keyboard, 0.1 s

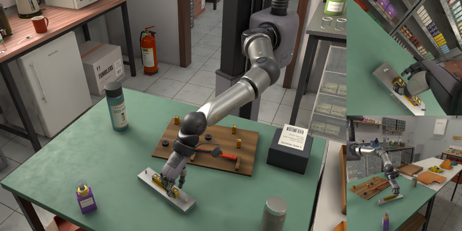R -28 703 589, -2 100 -1, -69 -2 -73, 16, tips 13 19 104, 13 60 105, 5 36 62, -8 34 55. Base. Camera 749, -3 59 80, 100 5 0

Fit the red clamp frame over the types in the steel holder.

> r4
